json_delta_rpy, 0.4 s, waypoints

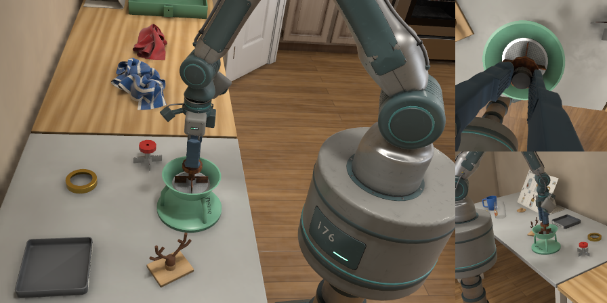R 282 -378 176, 0 -1 -100, -65 -76 0, 27. Base. Camera 870 352 920, -55 -57 -61, -77 63 10

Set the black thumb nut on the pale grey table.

{"arm": {"position": {"x": 2.1, "y": -1.0, "z": 0.7}, "rotation": {"roll": -0.1, "pitch": 0.2, "yaw": 7.7}, "grip": 0.00}, "base": {"forward": 0.5, "left": 0.4, "turn_left": 0.0}}
